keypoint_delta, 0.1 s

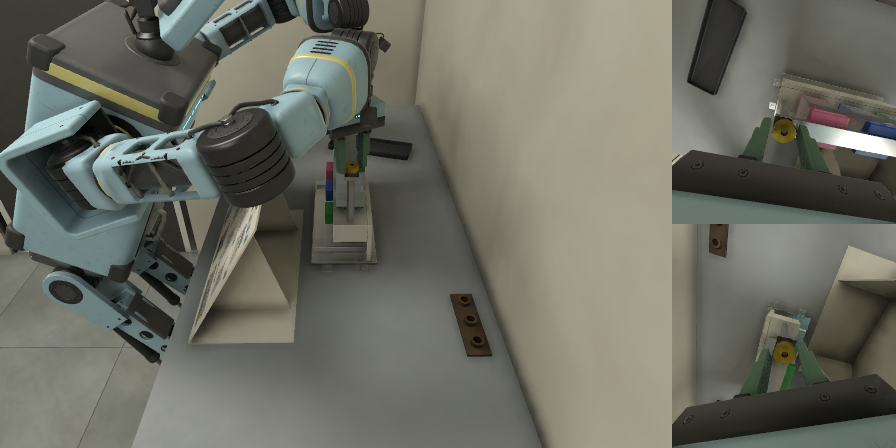R 28 445 779, 0 100 0, -87 0 -49, 36. L 27 449 1082, 0 100 0, 0 0 -100, 36. Base. Camera 690, 0 60 80, 100 0 0

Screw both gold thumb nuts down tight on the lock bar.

R500499500482500519518500481 L500500500526500506474500494 B500500500
